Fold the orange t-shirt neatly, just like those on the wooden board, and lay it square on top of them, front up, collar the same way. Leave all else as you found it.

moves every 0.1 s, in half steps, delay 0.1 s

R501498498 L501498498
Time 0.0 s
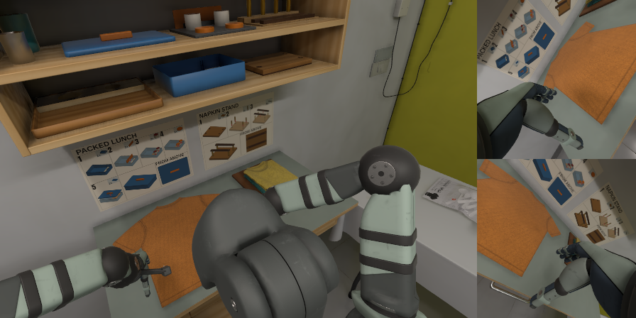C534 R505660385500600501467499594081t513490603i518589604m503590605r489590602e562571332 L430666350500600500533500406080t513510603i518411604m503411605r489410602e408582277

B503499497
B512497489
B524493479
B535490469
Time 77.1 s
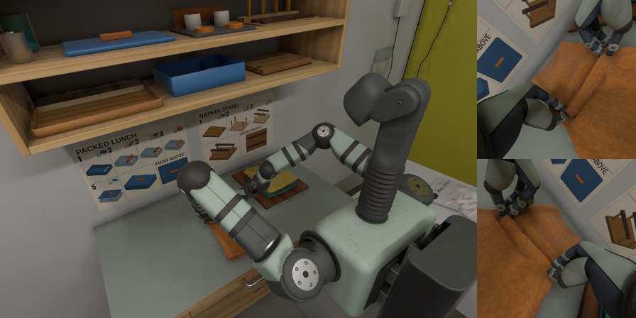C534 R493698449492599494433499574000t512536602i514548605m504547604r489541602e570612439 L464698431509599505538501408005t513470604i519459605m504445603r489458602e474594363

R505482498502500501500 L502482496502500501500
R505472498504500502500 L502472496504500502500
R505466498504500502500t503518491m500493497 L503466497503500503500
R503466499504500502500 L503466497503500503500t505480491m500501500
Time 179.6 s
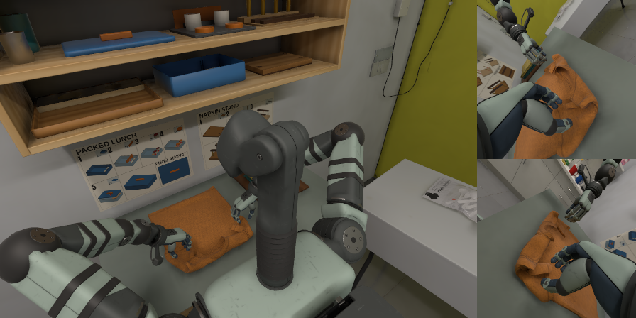C534 R499686419497600501407498463031t512517604i518561605m503561605r489561602e577599412 L446685383500600502426502433030t513482605i518439605m504439605r489439602e409593314

R516508474500490496500 L517506477496510500500
R511506481500492496500 L512504481497508501500
R505502489 L507502490
hold
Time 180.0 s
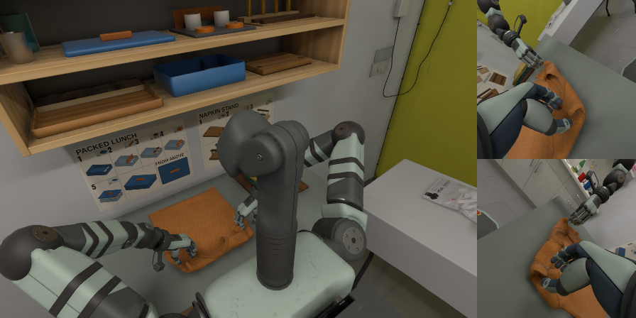C534 R502688415501600500410501456031t512517604i518561605m503561605r489561602e577598411 L449687378499600500421499438030t513482605i518439605m504439605r489439602e410592315

L501500498
hold
R501500498 L502500496
R501506498 L502506496
R503514497 L500514496
R503518497501500503500 L501520494501500498500
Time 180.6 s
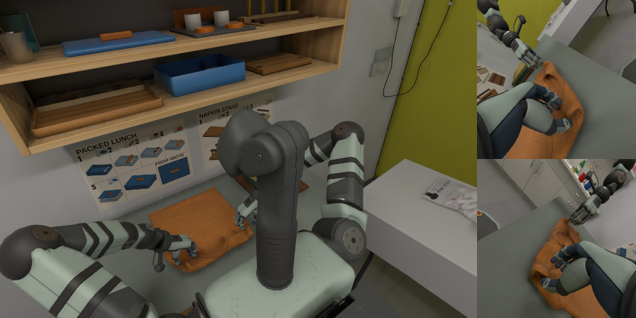C534 R502688414501600500410501456031t512517604i518561605m503561605r489561602e577598411 L449688378499600500421499438030t513482605i518439605m504439605r489439602e410593315

R503520497 L502520495
R503520499 L503520493
R503514499 L501516494500498500500
R502508496 L500510496
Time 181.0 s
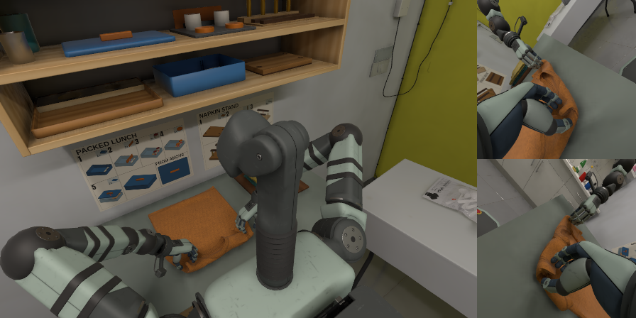C534 R502693414500600501410500456031t512517604i518561605m503561605r489561602e576600413 L450692377500600500421500438030t513482605i518439605m504439605r489439602e408596316

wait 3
L501498498
Rt500501500i500498500m500499500r500498500 Lt500498500i500501500m500501500r500502500
Rt500504500i500495500m500495500r500495500 Lt500495500i500505500m500504500r500505500
Ri500495500 Lt500495500
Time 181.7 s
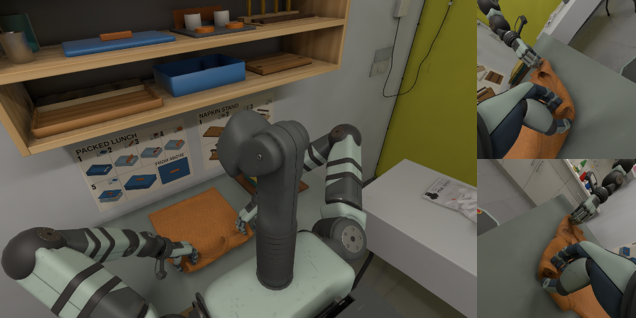C534 R503694414500600501410500456031t512517604i518560605m503561605r489561602e576601413 L450693377500600500422500438030t513482605i518439605m504439605r489439602e408596317

Rt500504500i500495500m500495500r500495500 Lt500495500i500505500m500504500r500505500
Rt500503500i500495500m500495500r500495500 Lt500495500i500505500m500504500r500505500
Rt500503500i500495500m500495500r500495500 Lt500496500i500505500m500504500r500505500
Rt500503500i500494500m500495500r500495500 Lt500496500i500505500m500504500r500505500
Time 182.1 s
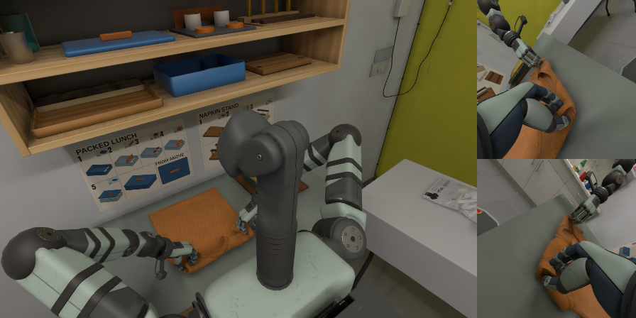C534 R503694414500600501410500456020t512522604i518554605m503555605r489555602e576601413 L450693377500600500422500438019t513476605i518445605m504444605r489445602e408596317

Rt500504500i500494500m500495500r500495500 Lt500496500i500505500m500504500r500505500
Ri500494500m500495500r500495500 Lt500495500i500505500m500504500r500505500
Rt500504500i500494500m500495500r500495500 Lt500495500i500505500m500504500r500505500
Rt500504501i500494500m500495500r500495500 Lt500495500i500506500m500505500r500505500
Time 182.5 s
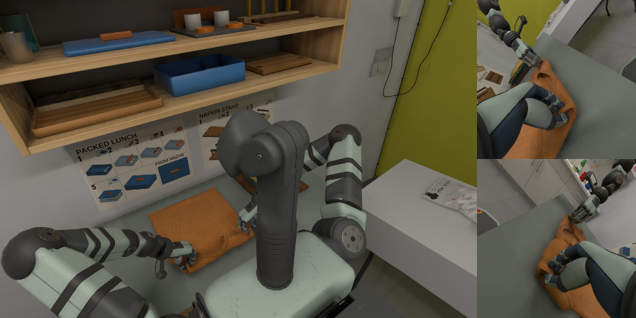C534 R503694414500600501410500456010t512525604i518548606m503549605r489549602e576601413 L450693377500600500422500438009t513471605i518451606m504449605r489451602e408596317

Rt500504500i500494499m500495500r500495500 Lt500495500i500506500m500505500r500505500
Rt500505500i500494498m500495500r500494500 Lt500494500i500507499m500505500r500505500
Rt500506500m500495500r500494500 Lt500493500i500508498m500505500r500506500
Rt500506500i500496499m500495500 Lm500506500
